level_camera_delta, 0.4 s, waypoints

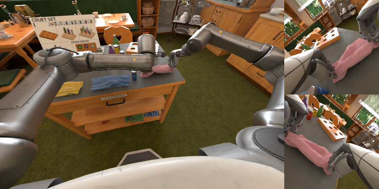R 206 397 554, 0 100 0, -29 0 96, 0, tips 19 49 131, 25 63 134, 3 49 134, -11 51 131. L 21 396 518, 0 100 0, 13 0 -99, 0, tips 17 -41 135, 24 -53 135, 8 -53 136, -11 -52 131. Base. Camera 1254, 0 79 62, 100 0 0

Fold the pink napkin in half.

R505520474500500500500t501519491i498486495m502493496r500501500 L505521473499500500500t504466485i496517492m497511494r500500500 B500500500
